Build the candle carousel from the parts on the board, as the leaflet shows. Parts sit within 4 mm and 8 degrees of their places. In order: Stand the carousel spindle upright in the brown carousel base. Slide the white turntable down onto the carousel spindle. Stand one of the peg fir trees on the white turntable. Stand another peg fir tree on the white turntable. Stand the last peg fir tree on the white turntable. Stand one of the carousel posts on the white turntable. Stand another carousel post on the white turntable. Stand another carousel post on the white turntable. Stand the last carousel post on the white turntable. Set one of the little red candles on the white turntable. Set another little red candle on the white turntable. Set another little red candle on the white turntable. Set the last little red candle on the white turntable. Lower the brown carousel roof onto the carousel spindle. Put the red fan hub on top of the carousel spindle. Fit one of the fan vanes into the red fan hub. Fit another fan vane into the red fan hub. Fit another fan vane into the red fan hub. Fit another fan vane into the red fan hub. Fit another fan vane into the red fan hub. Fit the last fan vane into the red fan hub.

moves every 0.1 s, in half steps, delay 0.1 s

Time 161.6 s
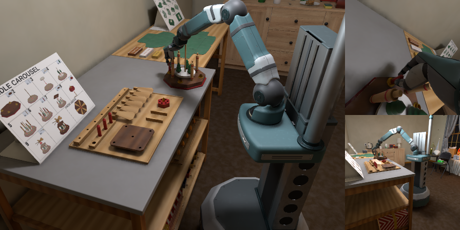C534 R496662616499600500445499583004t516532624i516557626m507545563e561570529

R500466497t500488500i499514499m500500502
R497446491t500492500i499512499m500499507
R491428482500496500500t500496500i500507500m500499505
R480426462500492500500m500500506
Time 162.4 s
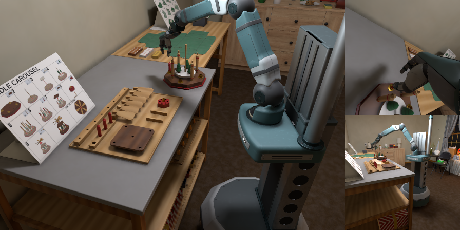C534 R490640604499600501438499579019t515523624i515571626m507544573e564561517

R450480404498482499500
R449488401498480499500
R449494399500480500500
R446496396500480500500
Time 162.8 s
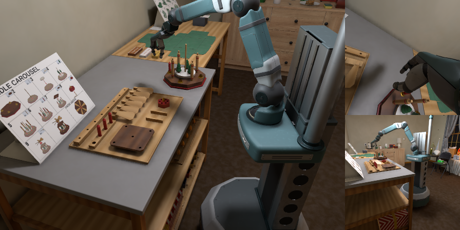C534 R480635583499600501428499569019t515523624i516570626m507544574e565557508

R446498396500478500500
R446498396500478500500
R447500395499478502500
R447500395497478500500
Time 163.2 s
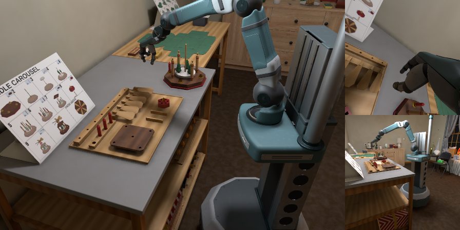C534 R469635562499600501417498556019t515523624i516570626m507544574e565555501

R447498395498478499500
R447500395500478500500
R447500395499478502500
R447500395499478502500
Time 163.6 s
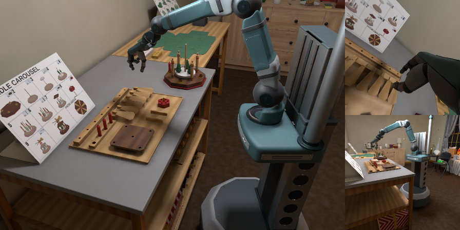C534 R458635540499600501409499542019t515523624i516570626m507544574e563555495

R447500395500478500500
R447500395500478500500
R447502395499480502500
R449506394499480502500
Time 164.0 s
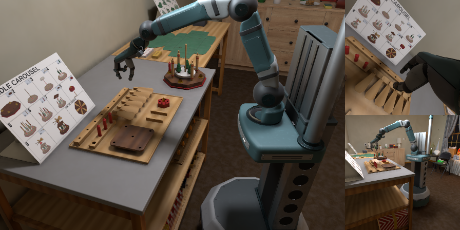C534 R449635520499600501404499528019t515523624i516570626m507544574e558556491

R450510397500480500500
R450514400500482500500
R452522401499482502500
R456532406499484502500
